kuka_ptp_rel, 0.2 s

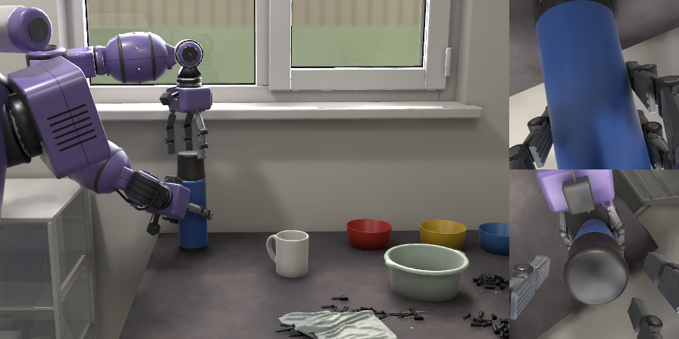R joints 136 6 101 103 79 94 153, 543 -398 271, -1 0 -100, 80 60 -1, 93. L joints 119 -2 -100 78 -162 70 -73, 551 -403 100, 78 -42 -47, 48 88 0, 73. Torso joints 348. Camera -1140 -530 602, 97 -2 -22, -2 -100 0

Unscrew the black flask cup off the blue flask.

R: PTP_REL {A1 -0.45, A2 -0.02, A3 -0.22, A4 -0.08, A5 0.37, A6 0.23, A7 -0.03}
R: GRIP(89.0)
L: PTP_REL {A1 -0.02, A2 0.00, A3 0.00, A4 -0.11, A5 0.02, A6 -0.11, A7 -0.04}
L: GRIP(55.9)
